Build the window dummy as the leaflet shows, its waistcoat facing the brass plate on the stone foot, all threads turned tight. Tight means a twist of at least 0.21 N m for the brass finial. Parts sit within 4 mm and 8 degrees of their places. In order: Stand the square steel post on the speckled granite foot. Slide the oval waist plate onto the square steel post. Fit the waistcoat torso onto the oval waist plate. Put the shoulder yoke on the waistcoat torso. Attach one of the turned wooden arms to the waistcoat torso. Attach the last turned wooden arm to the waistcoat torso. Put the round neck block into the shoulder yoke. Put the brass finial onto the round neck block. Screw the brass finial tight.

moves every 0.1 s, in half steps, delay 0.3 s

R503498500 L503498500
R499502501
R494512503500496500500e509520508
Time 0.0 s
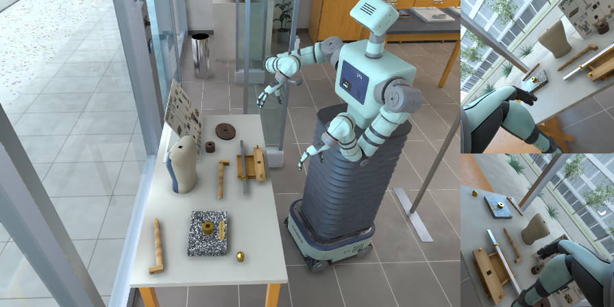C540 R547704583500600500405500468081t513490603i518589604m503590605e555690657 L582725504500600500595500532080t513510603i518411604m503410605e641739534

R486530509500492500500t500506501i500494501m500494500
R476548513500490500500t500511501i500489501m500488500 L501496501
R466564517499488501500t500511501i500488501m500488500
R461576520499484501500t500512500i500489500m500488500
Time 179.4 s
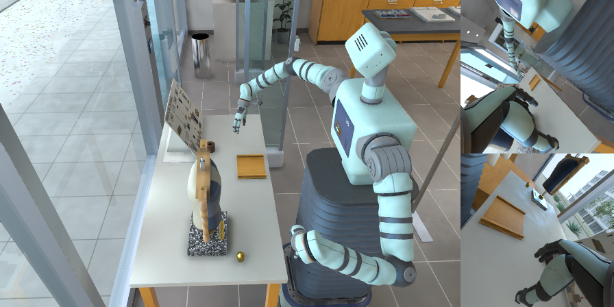C540 R514764622500600499448499414064t513501604i520578605m505578605e577676623 L556733413489599513504514401043t512499604i513422605m505464562e626720385

L588550488489498503500e587510571
L583546495489498503500e576508577
L572540501489498503500
L552530501492500503500
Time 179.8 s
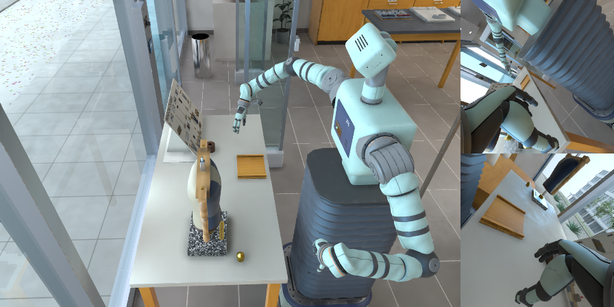C540 R514764622499600500448499414064t513501604i520578605m505578605e577677623 L575744408486599508504509400043t512499604i513422605m505464562e646723395

R501496499501500499500 L533518501496500501500
L514508500497500500500
L504502499
hold
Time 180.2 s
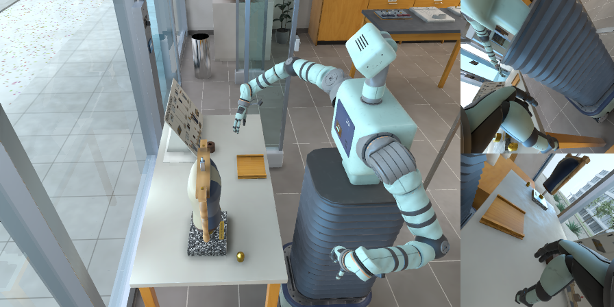C540 R514764622499600500448499414064t513501604i520578605m505578605e577677623 L590753407483599500506501400043t512499604i513422605m505464562e660724411

hold
hold
hold
hold
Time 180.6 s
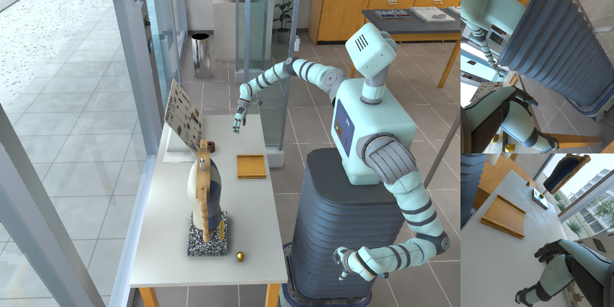C540 R514764622500600500448500414064t513501604i520578605m505578605e577676623 L592754407483599499506500400043t512499604i513422605m505464562e661724413

R501496496 L499500499
hold
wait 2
B501498505
B504493518
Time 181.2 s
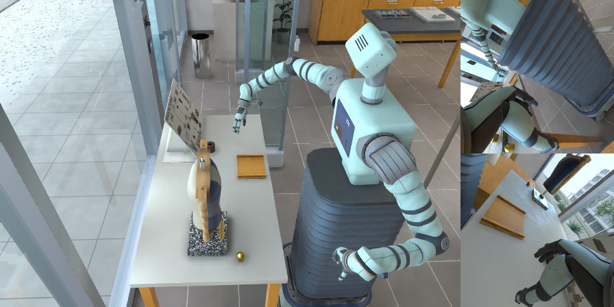C540 R514764622500600500448500414064t513501604i520578605m505578605e577676623 L591754407483599499506500400043t512499604i513422605m505464562e661724413

B507486535
B510481549
B513478558
B514477559
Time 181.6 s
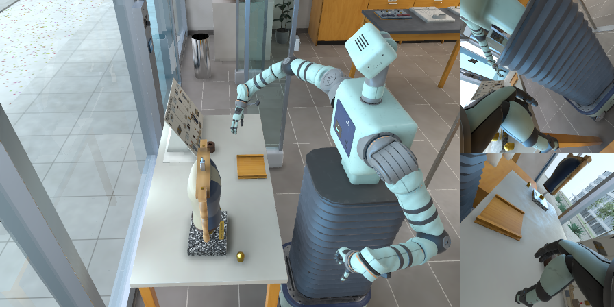C540 R509764619500600501452500413064t513501604i520578605m505578605e573676623 L594754408483599499509501400043t512499604i513422605m505464562e662724415

B512479554
B509484542
B505491524
R507490496
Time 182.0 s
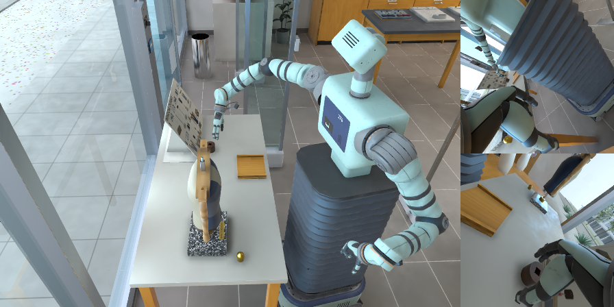C540 R482765608500600500467500406064t513501604i520578605m505578605e547676622 L603754414484599496526500403043t512499604i513422605m505464562e669724431

hold
hold
hold
hold
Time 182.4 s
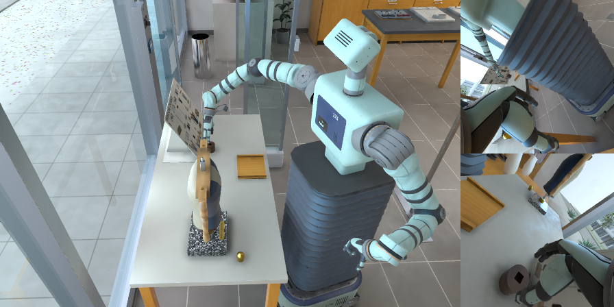C540 R474764602500600500473500404064t513501604i520578605m505578605e534676620 L606754416484599495532500405043t512499604i513422605m505464562e672724440

hold
hold
hold
hold
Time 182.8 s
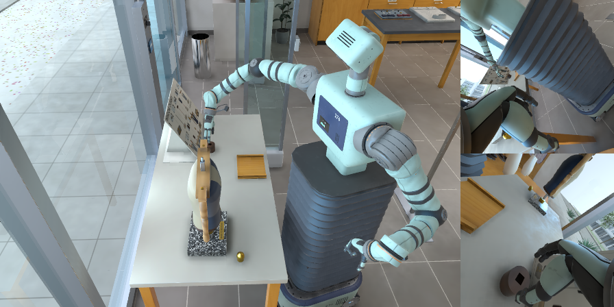C540 R474764602500600500473500404064t513501604i520578605m505578605e535676619 L606754416484599495532500405043t512499604i513422605m505464562e672724440

R501502499
R500512500
R499524499
R499532499
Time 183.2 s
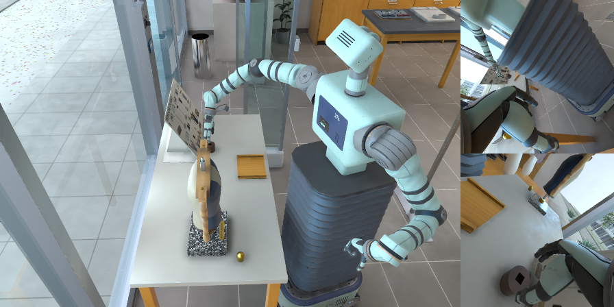C540 R474764602500600500473500404064t513501604i520578605m505578605e535676619 L606754416484599495532500405043t512499604i513422605m505464562e672724440

R499538499
R499540499
R501534499
R501524499501498501500
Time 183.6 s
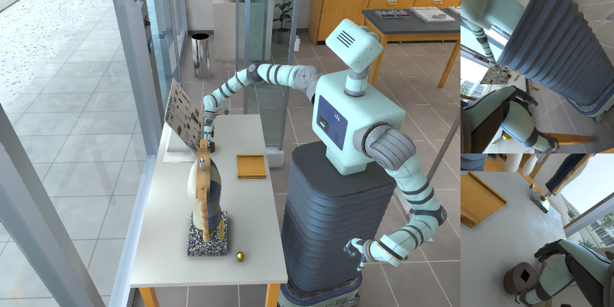C540 R474771602500600500473500404064t513501604i520578605m505578605e533681617 L606754416484599495532500405043t512499604i513422605m505464562e672724440

R500514500
R500506500
hold
hold
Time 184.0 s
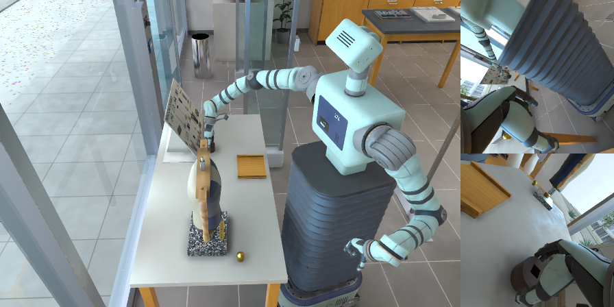C540 R474778602500600500474500403064t513501604i520578605m505578605e532689613 L606754416484599495532500405043t512499604i513422605m505464562e672724440

Rt500504500i500498500m500497500
Rt500506500i500496500m500495500
Ri500496500m500495500
Rt500506500i500496500m500495500
Rt500505500i500496500m500495500
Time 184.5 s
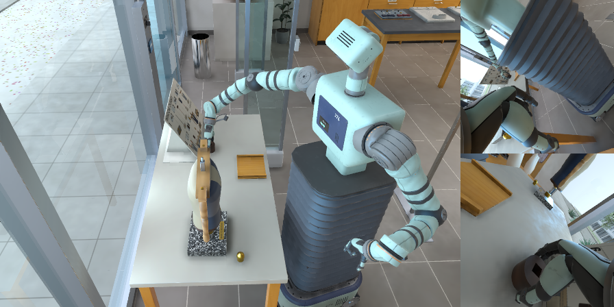C540 R473779602500600500474500403062t513502604i520577605m505576605e532690611 L606754416484599495532500405043t512499604i513422605m505464562e672724440

Rt500505500i500496500m500495500
Rt500505500i500495500m500495500
Rt499500500i500495500m500501500
Rt500501500i501500500m500499500
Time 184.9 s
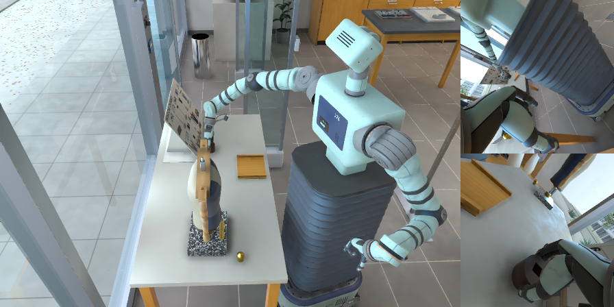C540 R473779602500600500474500403050t513508604i520572605m505571605e532690612 L606754416484599495532500405043t512499604i513422605m505464562e672724440

Rt500507500i500498500m500497500
Rt501514499i499496500m500493499
Rt501517498i499493499m500492498
hold
Rt501516498i499492499m500491498
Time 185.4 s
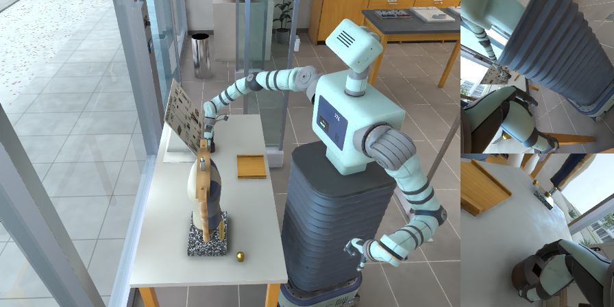C540 R473779602500600500474500403049t513508604i520570605m505570605e532690612 L606754416484599495532500405043t512499604i513422605m505464562e672724440

hold
hold
R503490500m500492499
R501480499
R501462493
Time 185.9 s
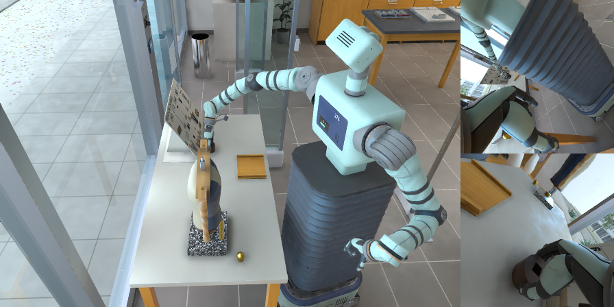C540 R473779602500600500474500403046t513510604i520569605m505569605e532690612 L606754416484599495532500405043t512499604i513422605m505464562e672724440

R503446486
R504430473
R504418459499498499500
R505410449499496499500
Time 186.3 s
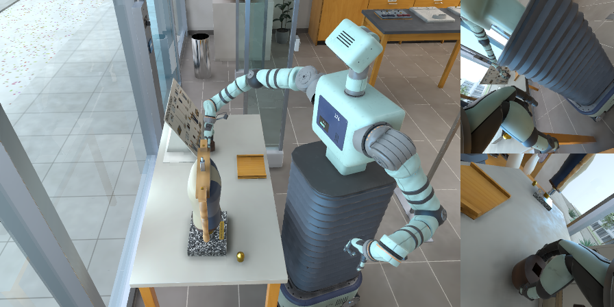C540 R473774601500600501474501404046t513510605i520569605m505569605e533683616 L606754416484599495532500405043t512499604i513422605m505464562e672724440

R504408442500496500500
R504410439500496500500
R505410438497496500500
R505412438497496500500
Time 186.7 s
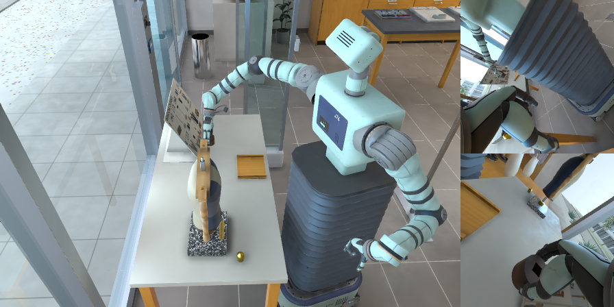C540 R474757592500600501475501403046t513510605i520569605m505569605e535667621 L606754416484599495532500405043t512499604i513422605m505464562e672724440

R505414438499496499500
R504416436
R504418433500496500500
R504418433500496500500
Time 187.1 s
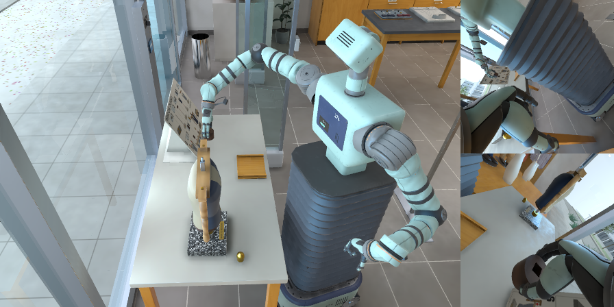C540 R475738578499600500478500402046t513510605i520569605m505569605e537656622 L606754416484599495532500405043t512499604i513422605m505464562e672724440

R505420432499496499500
R506422431499496499500
R506424431500496500500
R505426429500496500500
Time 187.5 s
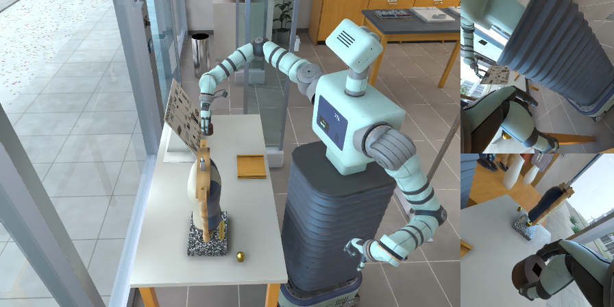C540 R475722566499600501480501402046t513510605i520569605m505569605e536651621 L606754416484599495532500405043t512499604i513422605m505464562e672724440

R505426426500494500500e479478473
R505428421e474474466
R506430419499496501500e473474462
R506432419497494500500
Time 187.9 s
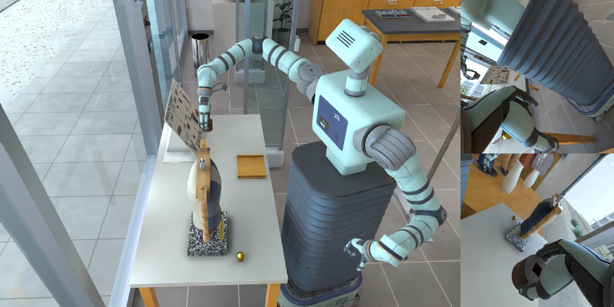C540 R476706551500600501483501401046t513510605i520569605m505569605e533647617 L606754416484599495532500405043t512499604i513422605m505464562e672724440

R506436419499494499500
R505440418500496500500
R505446415500496500500
R508448412499496501500
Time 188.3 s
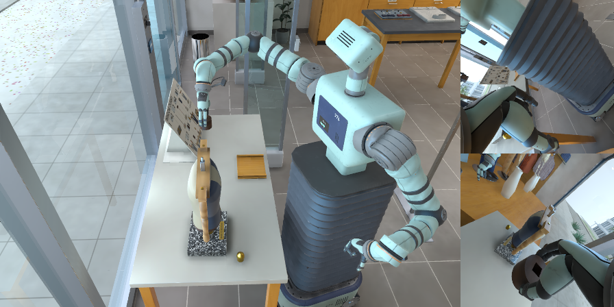C540 R477692533500600500487500401046t513510605i520569605m505569605e527641609 L606754416484599495532500405043t512499604i513422605m505464562e672724440

R508452409499494501500
R506456408499494501500
R507462407499494501500
R507468404
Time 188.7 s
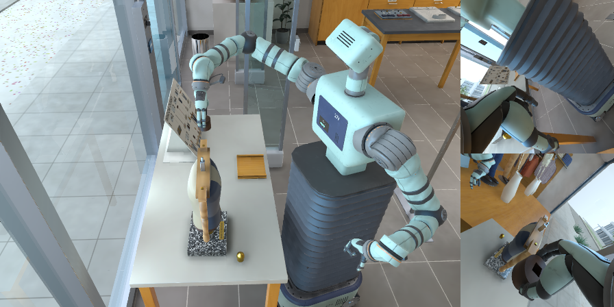C540 R477680514500600501490501400046t513510605i520569605m505569605e520637596 L606754415484599495532500405043t512499604i513422605m505464562e672724440

R507474404500496500500
R507480401499494501500
R507486401499494501500
R508492412499494501500
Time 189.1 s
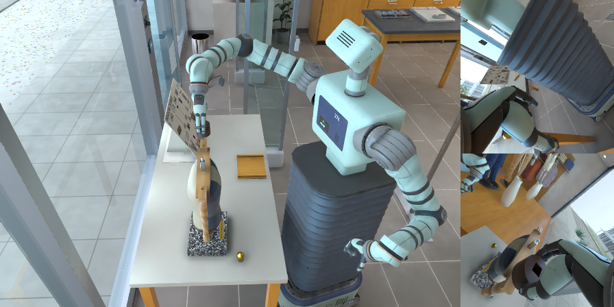C540 R478672493500600501494501400046t513510605i520569605m505569605e514634578 L606754415484599495532500405043t512499604i513422605m505464562e672724440

R505496426499496501500
R504498450499498501500
R504498473499498501500
R501498490
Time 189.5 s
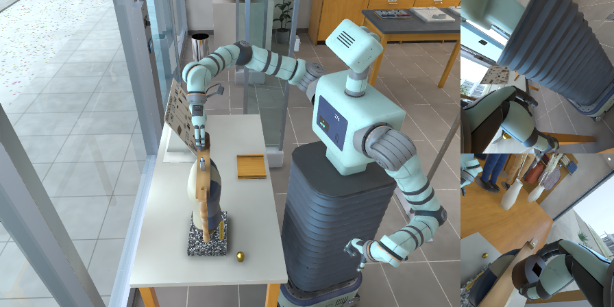C540 R479669470500600501500501400046t513510605i520569605m505569605e513633553 L606754415484599495532500405043t512499604i513422605m505464562e672724440

R500496497
hold
hold
hold
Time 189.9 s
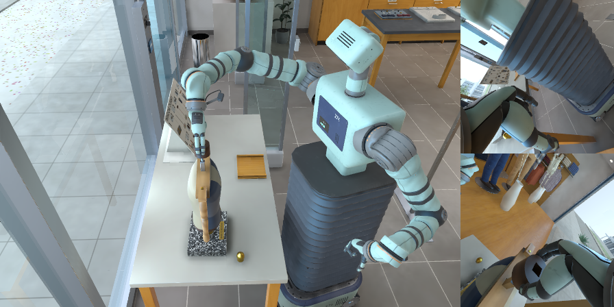C540 R479670464500600501501501400046t513510605i520569605m505569605e513634549 L606754415484599495532500405043t512499604i513422605m505464562e672724440

hold
hold
R501498507
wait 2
R501496504
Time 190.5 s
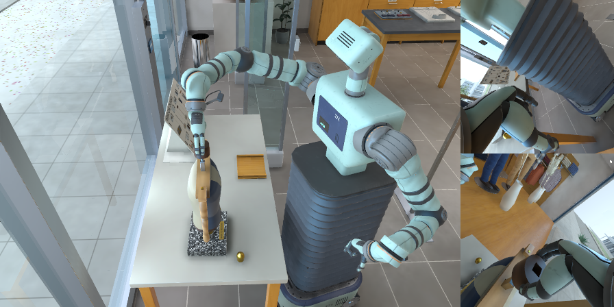C540 R479670463499600501501501400046t513510605i520569605m505569605e513634549 L606754415484599495532500405043t512499604i513422605m505464562e672724440

hold
hold
R501502504
R503508506
R501512507500498503500
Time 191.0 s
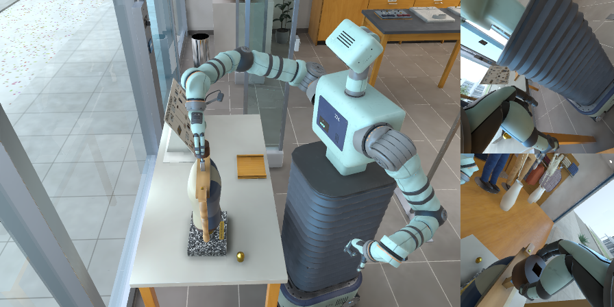C540 R479670464499600501501501400046t513510605i520569605m505569605e513634549 L606754415484599495532500405043t512499604i513422605m505464562e672724440

R500514508
R501514507
R501512504
R503512503
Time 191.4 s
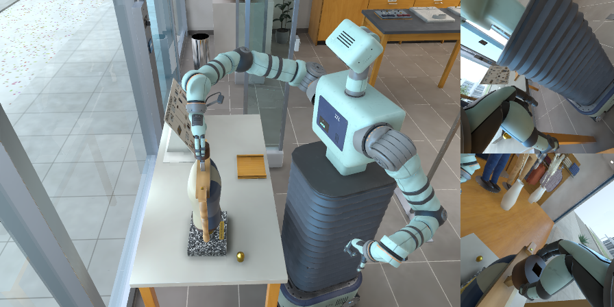C540 R479672464498600501502501400046t513510605i520569605m505569605e513635550 L606754415484599495532500405043t512499604i513422605m505464562e672724440

R503516503
R501516501
R501514501
R503510503
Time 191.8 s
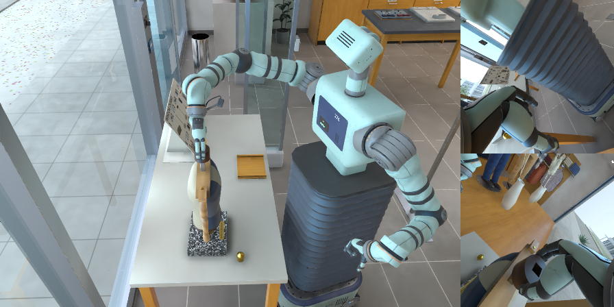C540 R479676465498600501502501400046t513510605i520569605m505569605e512637551 L606754415484599495532500405043t512499604i513422605m505464562e672724440

R501504504
hold
hold
hold
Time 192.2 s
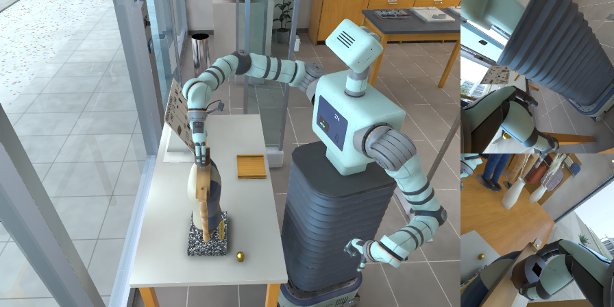C540 R479679465498600501502501400046t513510605i520569605m505569605e511638552 L606754415484599495532500405043t512499604i513422605m505464562e672724440

R503504503500498500500
R503514503501494501500
R501522501501494501500
R501526501500494500500
R501526504
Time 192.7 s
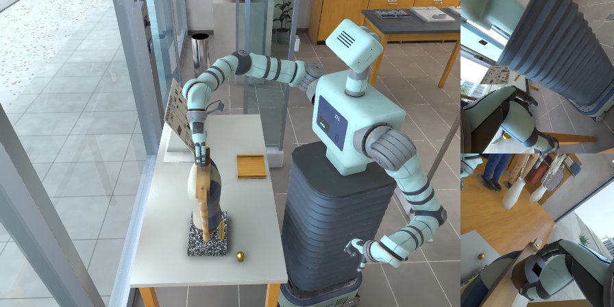C540 R479680465498600501502501400046t513510605i520569605m505569605e511639552 L606754415484599495532500405043t512499604i513422605m505464562e672724440

R501520504500498500500
R501510504
R503506503
hold
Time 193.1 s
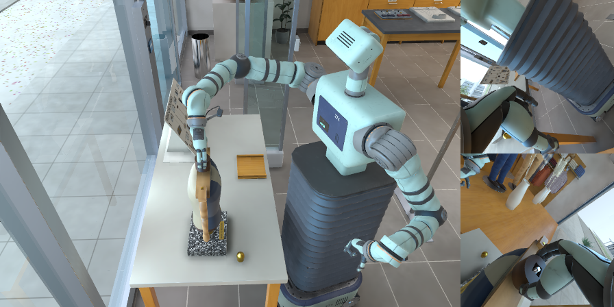C540 R479686465498600501506501400046t513510605i520569605m505569605e510642552 L606754415484599495532500405043t512499604i513422605m505464562e672724440

Rt500512499i500494500m500494499
Rt500504500i500498500m500498500
Rt500499500i500501500m500501500
Rt500499500i500502500
